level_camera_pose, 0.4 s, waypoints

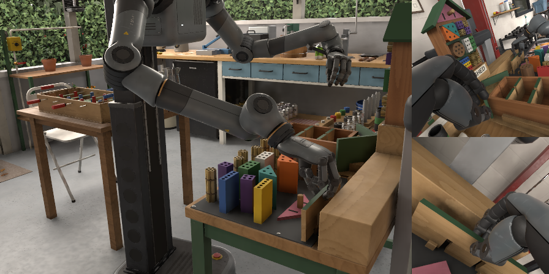R 241 369 769, 20 97 -14, 78 -25 -58, 6, tips 16 35 123, 24 57 125, 6 58 124, -13 40 61. L 438 230 1365, -27 85 -46, -19 42 89, 10, tips 17 -34 123, 25 -60 124, 6 -60 125, -14 -60 121. Base. Camera 441, -1 29 96, 100 3 0
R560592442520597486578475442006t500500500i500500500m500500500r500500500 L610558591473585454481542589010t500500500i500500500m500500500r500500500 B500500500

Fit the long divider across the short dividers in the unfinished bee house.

R560574442520597486578475442000t501511497i499493498m500495498r500501497 Li500500501m500499500
